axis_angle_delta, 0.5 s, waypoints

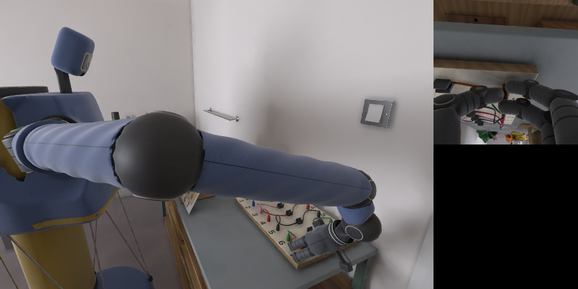R 864 -387 34, -14 57 -81, -97 -25 -1, 0, tips 0 -14 159, 15 8 159, -15 0 153. Base. Camera 520 -889 566, 13 95 -29, 99 -14 -1

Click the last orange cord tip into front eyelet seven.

position: -0.1 -0.3 -1.1; rotation: -0.56 0.83 0.03 0.5; thumb: 0.0 0.3 -0.1; index: 0.0 0.0 0.1; middle: 0.0 0.3 0.6
base: 0.0 0.0 0.0
